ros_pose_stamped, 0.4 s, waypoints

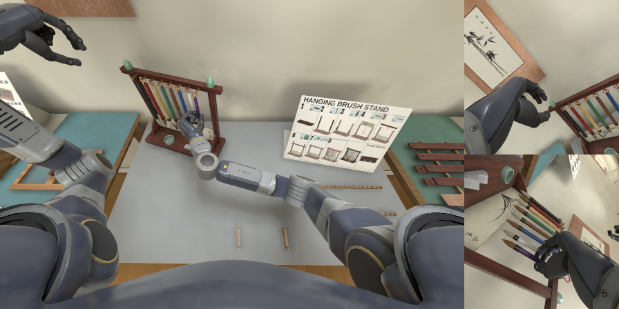R 551 133 249, 97 -26 -1, 26 97 4, 8, tips 15 35 125, 24 58 126, 6 58 125, -10 41 60, -21 40 54. L 510 380 491, 55 -10 -83, -82 14 -56, 22, tips 15 -28 125, 24 -65 125, 6 -65 126, -10 -40 66, -22 -39 60. Base. Head 0 57. Camera 103 2 674, 54 0 -84, 0 -100 0
right_pose: {position: {x: 0.5505, y: 0.1332, z: 0.2492}, orientation: {x: 0.105, y: 0.704, z: -0.079, w: 0.698}}
right_gripper: {position: 0.0078}
right_thumb: {thumb_x: 0.0155, thumb_y: 0.0350, thumb_z: 0.1250}
right_index: {index_x: 0.0242, index_y: 0.0576, index_z: 0.1261}
right_middle: {middle_x: 0.0057, middle_y: 0.0580, middle_z: 0.1251}
right_ring: {ring_x: -0.0098, ring_y: 0.0411, ring_z: 0.0598}
right_little: {little_x: -0.0213, little_y: 0.0401, little_z: 0.0544}
left_pose: {position: {x: 0.5101, y: 0.3800, z: 0.4912}, orientation: {x: -0.616, y: 0.732, z: -0.223, w: 0.186}}
left_gripper: {position: 0.0220}
left_thumb: {thumb_x: 0.0150, thumb_y: -0.0282, thumb_z: 0.1248}
left_index: {index_x: 0.0239, index_y: -0.0649, index_z: 0.1255}
left_middle: {middle_x: 0.0063, middle_y: -0.0655, middle_z: 0.1256}
left_ring: {ring_x: -0.0100, ring_y: -0.0400, ring_z: 0.0662}
left_little: {little_x: -0.0217, little_y: -0.0390, little_z: 0.0597}
base: {forward: 0.0000, left: 0.0000, turn_left: 0.000}
head: {pan: 0.001, tilt: 1.001}

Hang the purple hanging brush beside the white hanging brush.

right_pose: {position: {x: 0.5543, y: 0.1325, z: 0.2490}, orientation: {x: 0.100, y: 0.713, z: -0.092, w: 0.688}}
right_gripper: {position: 0.0000}
right_thumb: {thumb_x: 0.0170, thumb_y: 0.0421, thumb_z: 0.1230}
right_index: {index_x: 0.0235, index_y: 0.0542, index_z: 0.1252}
right_middle: {middle_x: 0.0056, middle_y: 0.0554, middle_z: 0.1238}
right_ring: {ring_x: -0.0099, ring_y: 0.0413, ring_z: 0.0595}
right_little: {little_x: -0.0209, little_y: 0.0401, little_z: 0.0544}
left_pose: {position: {x: 0.5101, y: 0.3801, z: 0.4912}, orientation: {x: -0.616, y: 0.732, z: -0.222, w: 0.187}}
left_gripper: {position: 0.0221}
left_thumb: {thumb_x: 0.0149, thumb_y: -0.0283, thumb_z: 0.1248}
left_index: {index_x: 0.0238, index_y: -0.0646, index_z: 0.1254}
left_ring: {ring_x: -0.0101, ring_y: -0.0400, ring_z: 0.0657}
left_little: {little_x: -0.0213, little_y: -0.0394, little_z: 0.0594}
base: {forward: 0.0000, left: 0.0001, turn_left: 0.000}
